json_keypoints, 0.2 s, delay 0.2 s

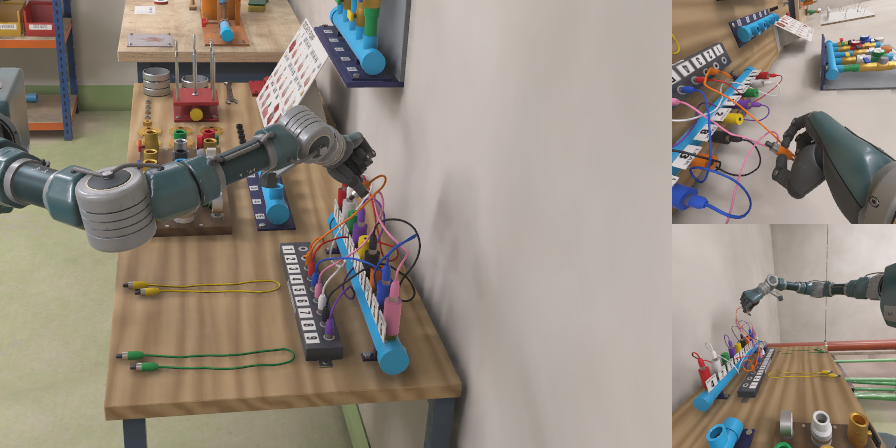R 712 -167 278, 70 -1 -72, 7 100 6, 2, tips 19 34 106, 21 57 108, 6 45 63, -10 43 56, -22 42 51. Base. Camera 369 -1564 915, 18 88 -44, 98 -18 5
{"arm": {"points": [628.5, -165.7, 364.2, 711.5, -177.5, 277.6, 713.1, -155.7, 279.0], "thumb": [19.3, 34.1, 106.2], "index": [21.0, 57.3, 107.9], "middle": [6.4, 44.7, 62.7], "ring": [-10.5, 43.5, 55.7], "little": [-22.2, 42.2, 50.9]}, "base": [0.0, 0.0, 0.000]}

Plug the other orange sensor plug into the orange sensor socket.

{"arm": {"points": [648.0, -194.9, 296.2, 749.0, -205.4, 231.6, 749.3, -185.4, 231.9], "thumb": [21.0, 47.5, 99.7], "index": [21.0, 44.2, 99.6], "middle": [6.4, 44.8, 63.0], "ring": [-10.7, 43.1, 55.7], "little": [-21.6, 41.8, 51.1]}, "base": [-0.1, 0.0, 0.000]}
